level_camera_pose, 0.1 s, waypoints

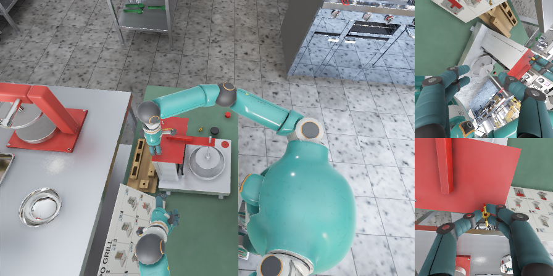R -159 839 407, -3 100 -4, 12 -4 -99, 4, tips 0 -11 144, 12 9 146, -12 11 146. L -92 839 182, 8 77 63, -41 -55 72, 51, tips 0 34 146, 12 -33 147, -12 -33 147. Base. Camera 1174, 5 88 48, 100 -5 0
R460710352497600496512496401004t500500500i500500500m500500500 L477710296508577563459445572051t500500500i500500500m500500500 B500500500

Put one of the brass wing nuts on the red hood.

R460711352497600496512496401000t500518491i500486493m500484492 L477710296508577564459444572050t500501500i500499500
